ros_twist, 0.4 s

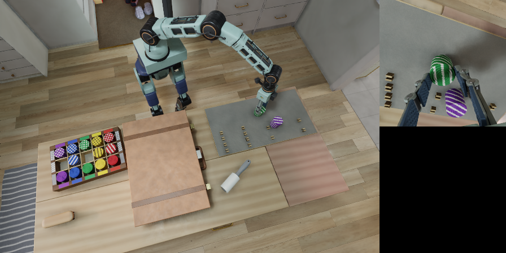R 588 415 79, 15 6 -99, -34 94 0, 53. Base. Camera 888 -196 1116, -34 16 -93, 44 90 -1

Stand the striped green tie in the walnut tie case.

twist: {linear: {x: 0.000, y: 0.000, z: 0.043}, angular: {x: 0.00, y: 0.00, z: 0.00}}
gripper: {position: 0.049}
cmd_vel: {linear: {x: 0.000, y: 0.000}, angular: {z: 0.000}}
